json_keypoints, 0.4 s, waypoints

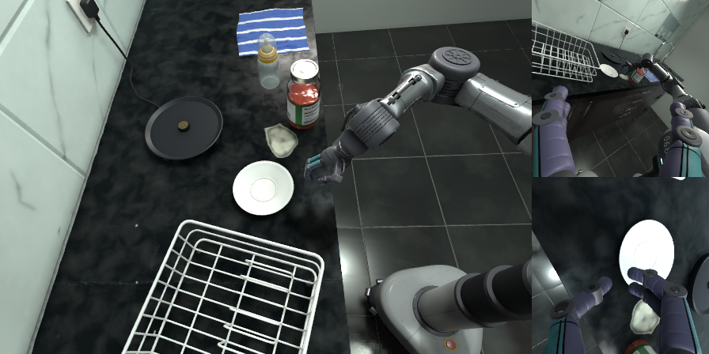R 298 -459 112, 47 -23 -85, 52 -70 48, 13, tips 0 -13 94, 8 11 96, -8 11 96. L 309 92 331, 11 -98 -19, -89 -18 42, 83, tips 0 50 96, 8 -49 97, -8 -49 97. Camera 524 -253 673, -24 -43 -87, -79 61 -8
{"right": {"points": [240.7, -430.7, 214.2, 288.9, -447.1, 104.3, 306.2, -470.4, 120.4], "thumb": [0.0, -13.0, 94.5], "index": [7.6, 11.5, 95.8], "middle": [-7.6, 11.5, 95.8]}, "left": {"points": [296.0, 209.7, 353.1, 263.4, 83.2, 352.6, 355.1, 101.8, 309.1], "thumb": [0.0, 50.0, 96.0], "index": [7.6, -49.4, 96.7], "middle": [-7.6, -49.4, 96.7]}}

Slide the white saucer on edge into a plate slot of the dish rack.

{"right": {"points": [261.7, -429.1, 168.7, 296.9, -471.3, 60.3, 317.0, -494.9, 82.8], "thumb": [0.0, -15.0, 96.5], "index": [7.6, 14.5, 96.8], "middle": [-7.6, 14.5, 96.8]}, "left": {"points": [295.8, 209.7, 353.3, 263.2, 83.2, 352.9, 354.9, 101.8, 309.4]}}
